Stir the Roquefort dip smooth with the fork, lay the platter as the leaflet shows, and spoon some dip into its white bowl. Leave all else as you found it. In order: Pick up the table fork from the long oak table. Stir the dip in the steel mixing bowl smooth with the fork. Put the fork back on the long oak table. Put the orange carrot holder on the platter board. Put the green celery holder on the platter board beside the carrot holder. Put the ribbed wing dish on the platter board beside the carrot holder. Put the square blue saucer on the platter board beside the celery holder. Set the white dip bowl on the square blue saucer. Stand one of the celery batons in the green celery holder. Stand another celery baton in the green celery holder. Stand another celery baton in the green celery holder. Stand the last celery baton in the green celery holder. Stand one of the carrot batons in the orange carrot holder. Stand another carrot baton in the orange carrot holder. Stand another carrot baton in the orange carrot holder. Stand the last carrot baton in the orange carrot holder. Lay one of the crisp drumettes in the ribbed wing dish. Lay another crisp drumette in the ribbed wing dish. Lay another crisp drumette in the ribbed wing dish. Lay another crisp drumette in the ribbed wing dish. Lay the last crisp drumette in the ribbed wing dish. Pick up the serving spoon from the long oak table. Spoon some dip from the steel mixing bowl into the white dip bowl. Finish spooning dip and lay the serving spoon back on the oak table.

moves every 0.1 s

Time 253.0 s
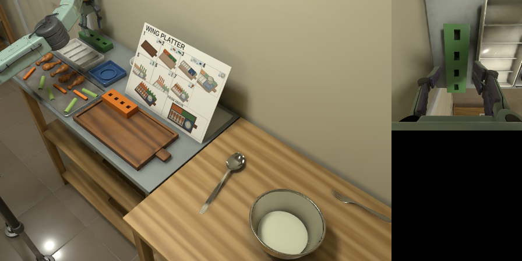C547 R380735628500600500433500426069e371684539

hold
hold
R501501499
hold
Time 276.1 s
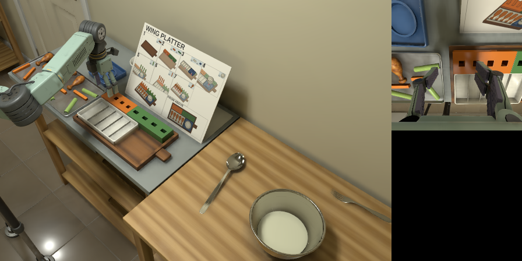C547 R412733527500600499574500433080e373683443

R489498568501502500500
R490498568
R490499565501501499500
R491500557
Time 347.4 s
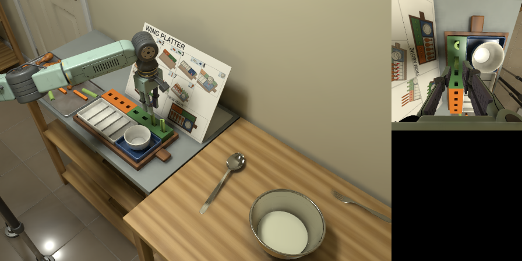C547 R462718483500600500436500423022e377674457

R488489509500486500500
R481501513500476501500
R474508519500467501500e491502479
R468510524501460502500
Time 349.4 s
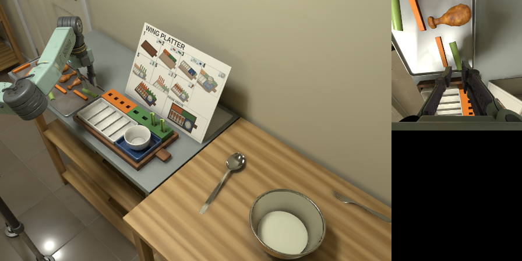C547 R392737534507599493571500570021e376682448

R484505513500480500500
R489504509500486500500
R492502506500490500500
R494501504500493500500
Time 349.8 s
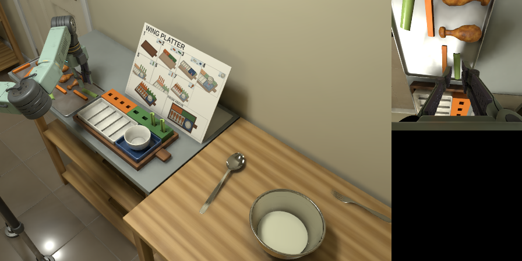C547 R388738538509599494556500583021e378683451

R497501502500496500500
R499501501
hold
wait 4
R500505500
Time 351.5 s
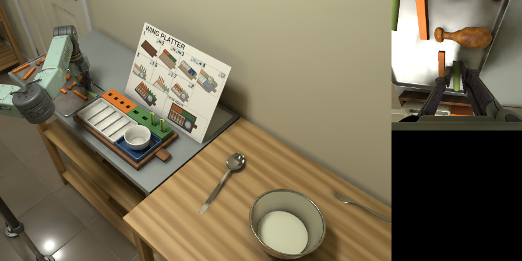C547 R387748538509599494554500584021e379688451

R500501500500500501489
hold
hold
hold
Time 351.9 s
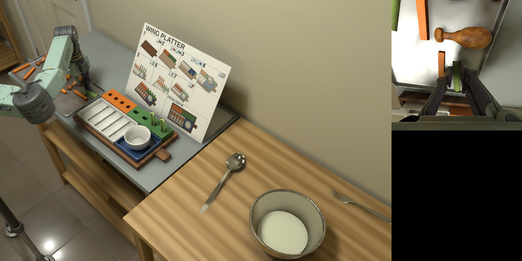C547 R387748538508599495554500584016e379689451

hold
R500500500500500500493
hold
hold
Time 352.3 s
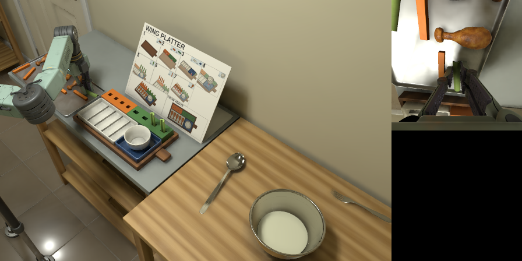C547 R387748538508600495554500584015e379689451

R500500500500500499504e501505500
Re503513500
Re505521501
Re505522501
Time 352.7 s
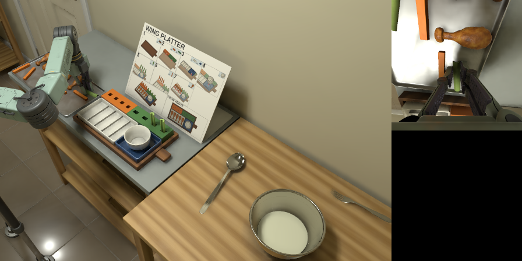C547 R387748538509599495554499584015e380694451

R500493500e503511503
R500482500e501498503
R503465498501502502500
R507451494503506506500
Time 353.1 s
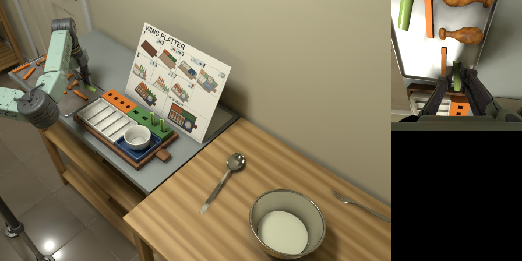C547 R388738538507600496556499583016e381694452

R514456487508514510500
R522472481513522515500
R529488476519528518500
R534493472524532518500
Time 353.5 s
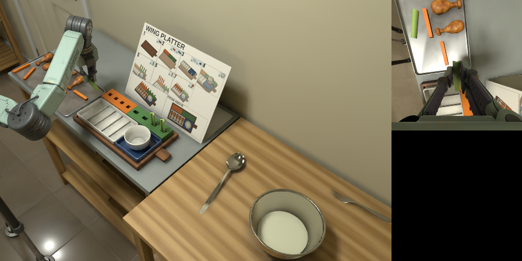C547 R398727529487597519581499559015e376697441

R536495471527533515500
R537495471529534513500
R537495471530534509500
R537495471531534504500
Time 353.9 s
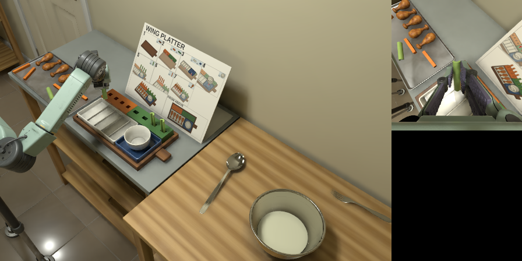C547 R414724517492577564599500512015e363717425

R539495470532535500500
R539494470532535496500
R537494471529533493500
R534495473526530491500
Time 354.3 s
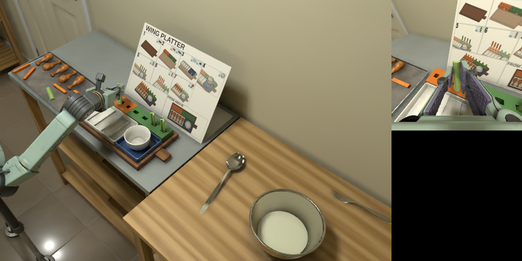C547 R430722504533541585593500463015e344742417

R529496476521526490500
R524497481517521490500
R518499486512516491500
R513504490509512492500e487531517
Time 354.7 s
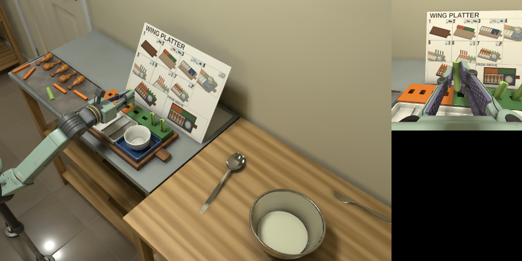C547 R440721497561515578579500438015e332760421

R508509494505508495500e490526517
R504513498502504498500e493518513
R502511499
R500507500
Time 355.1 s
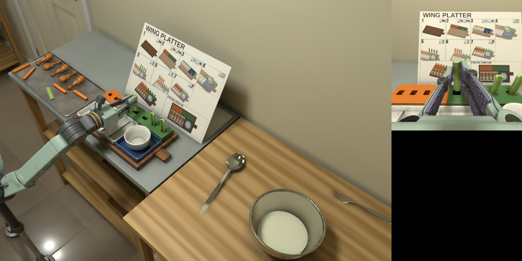C547 R442725495565510575575500434015e329768427

R500503500
R500501500
hold
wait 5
R500502501501500501500
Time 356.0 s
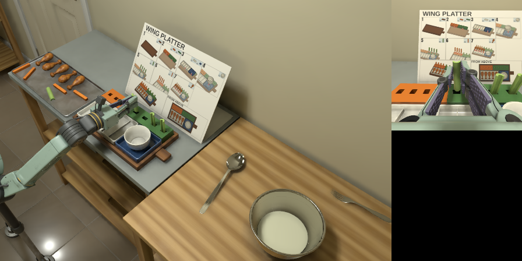C547 R442726495565511575575500434015e329768427

R500503501
R500504501501500501500
R500503500
R500503500e500505505
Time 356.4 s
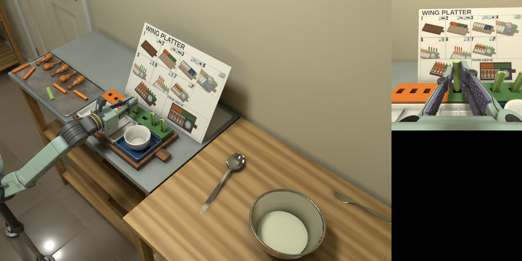C547 R442727496565511575575502434015e328769428

R500504500e500507507
R500505501e499507506
R500506500
R500506500
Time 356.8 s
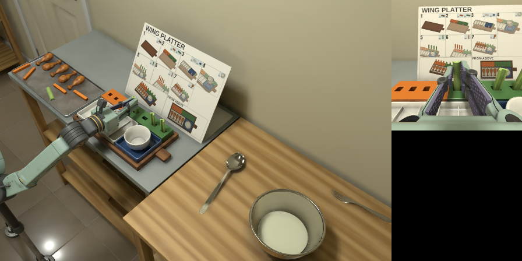C547 R442730496565511575575502434015e328772430

R500506500
R500506500
R500506500
R500505500e499506507
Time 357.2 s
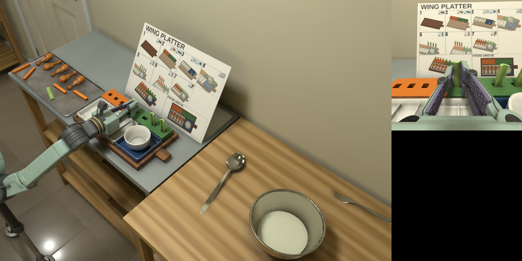C547 R442732496565511575575502434015e327773431

R500505500e499507508
R500504500e499506506
Re499503502
hold
hold
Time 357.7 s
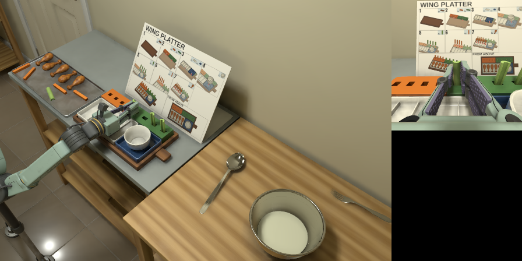C547 R442733496565511575575502434015e327775434

R500500500500500500511
hold
hold
hold
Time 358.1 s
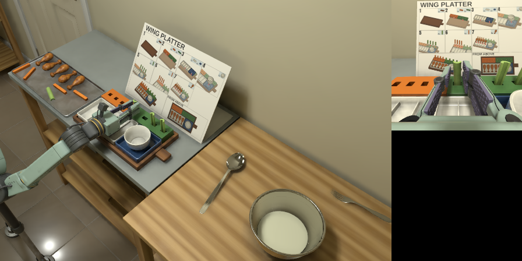C547 R442733496565511575575502434027e327775434

hold
hold
R500498500
R500490500
R500478501499500501500
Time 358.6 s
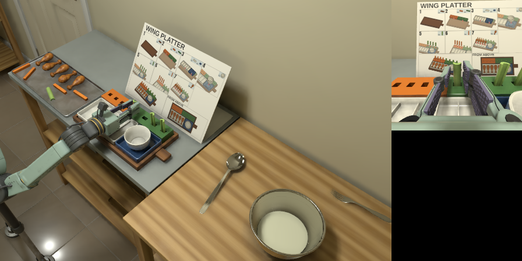C547 R442732496565511575575502434027e328775433

R501464502497497504500
R503460504493493508500
R507474508486486513500
R509494512480480518500
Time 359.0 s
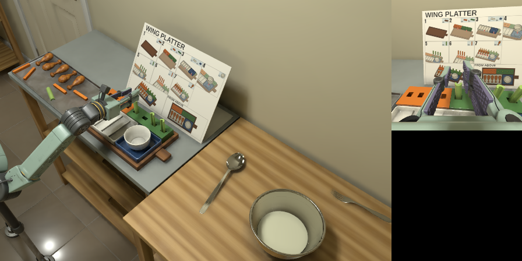C547 R443718498554527580582504443027e341754422

R510503513474477519500
R510503514470475517500
R510502514466474514500
R510502512465473510500
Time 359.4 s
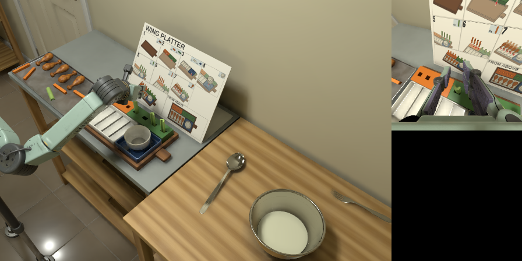C547 R447720504514569571596508474027e366720428

R508502509465472505500
R506503505466470500500e531439554
R502502500469467496500e517440545
R498502495474466493500e504449529
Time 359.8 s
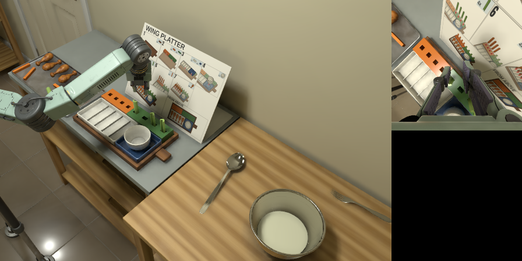C547 R449720507489595530599506515027e380692450

R495503490480466491500e496467511
R493503488486468490500
R493503487491473492500
R493501489495477494500
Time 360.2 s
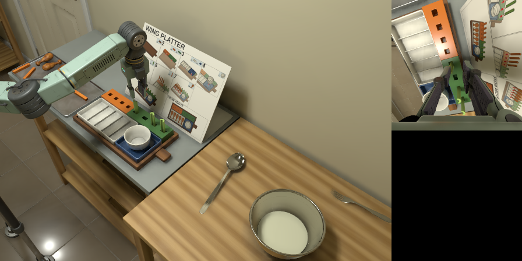C547 R447721502495600504582502558027e377683451

R493501492497483496500
R494501494498488497500
R496500496499491498500
R498500497500494499500
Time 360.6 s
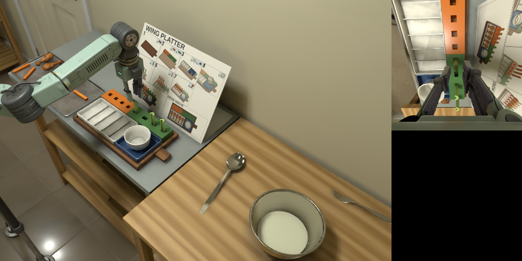C547 R444721499500600500568500573027e375683446

R499500498
R499501499500499500500
R500500500500499500500
R500500500
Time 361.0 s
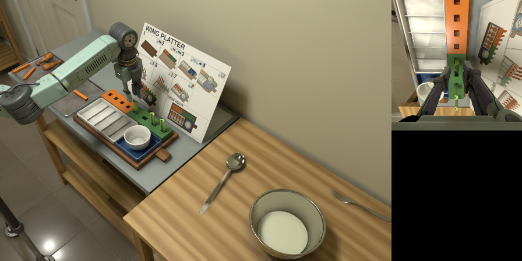C547 R444721498500600500566500575027e374683445

hold
hold
hold
R500505500
R500511500
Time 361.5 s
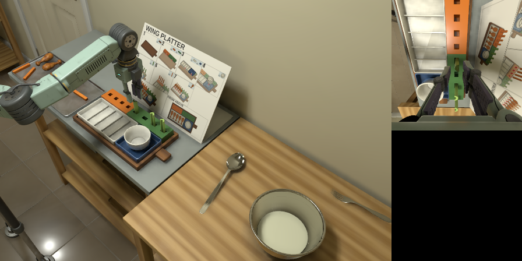C547 R444723498500600500566500575027e374683445

R500517500500499500500
R500519500
R500516500500499500500
R500510500
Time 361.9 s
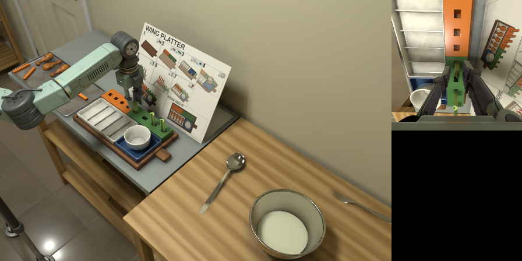C547 R444729499500600500565500576027e375687443

R500504499
hold
R500500500
hold
R500500500500500500481
hold
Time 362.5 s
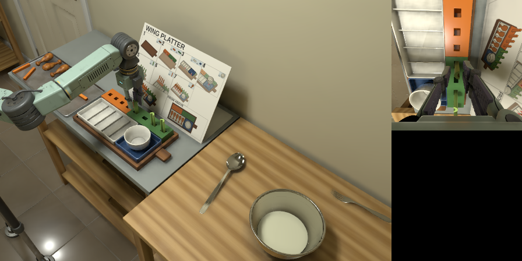C547 R444730498500600500565500576026e375687443

hold
hold
hold
hold
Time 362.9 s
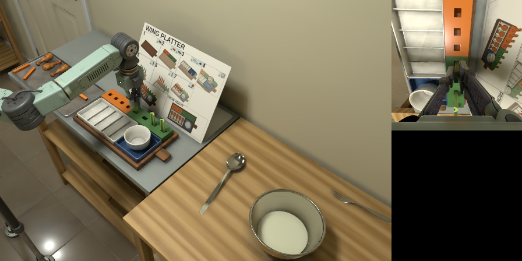C547 R444730498500600500565500576010e375687443

hold
R500500500500500500497
R500500500500500500497
hold
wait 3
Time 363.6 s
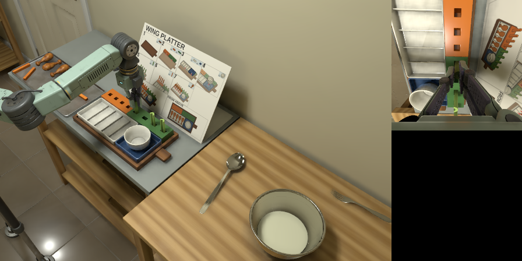C547 R444730498500600500565500576009e375687443

R500489500
R500478500500501500500
R501472500500508500500
R502474499500518500500
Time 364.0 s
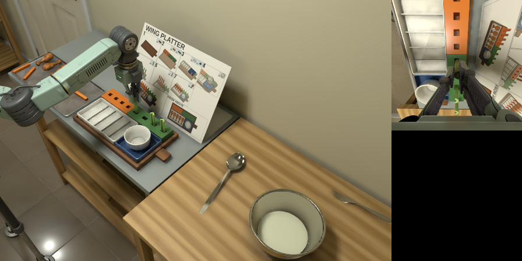C547 R444723498500600500568500573009e374683445

R503484498500529500500
R504494497500539500500
R505499496500545500500
R505499496500545500500
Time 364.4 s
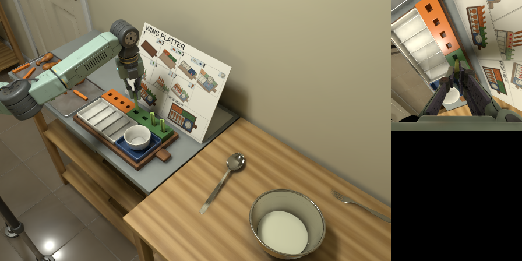C547 R446718497500600500596500529009e374679447

R505499495500547500500
R504498496500547500500
R504499496500547500500
R505499496500546499500
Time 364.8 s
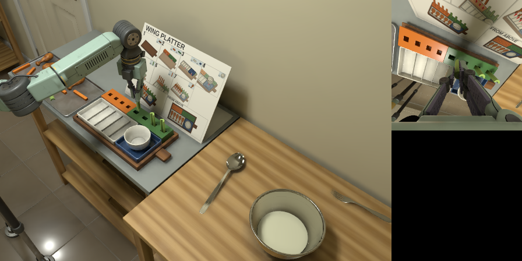C547 R448718495500600500592500460009e374677448

R505499496500546499500
R505498495500547500500
R505499495500547500500
R504499496500547500500
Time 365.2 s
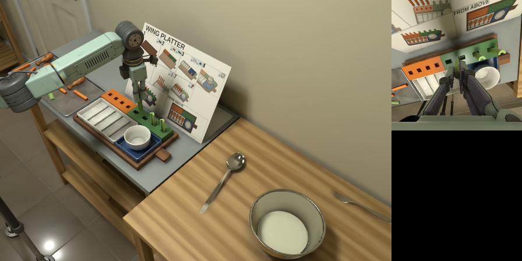C547 R450717493500600500545500411009e373674449

R504499497500547500500
R505499496500547500500
R505499496500544500500e501501502
R504498496500539500500e501504500
